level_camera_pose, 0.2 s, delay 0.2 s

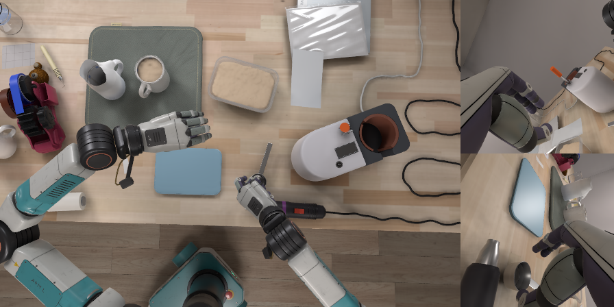R 67 991 8, 22 89 41, -88 0 47, 62, tips 15 10 122, 24 85 123, 6 88 123, -9 31 77, -18 32 69. L -74 782 128, 55 79 27, -82 58 -3, 26, tips 15 -27 122, 21 -68 123, 4 -68 123, -12 -68 120, -28 -70 108. Camera 1957, 0 99 11, 100 0 0
R517748252522589541412500547062t500500500i500500500m500500500r500500500l500500500 L481696282555579527418558497026t500500500i500500500m500500500r500500500l500500500

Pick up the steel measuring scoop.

R519757256522588541412500547065t500497500i500503500m501499500l500501501
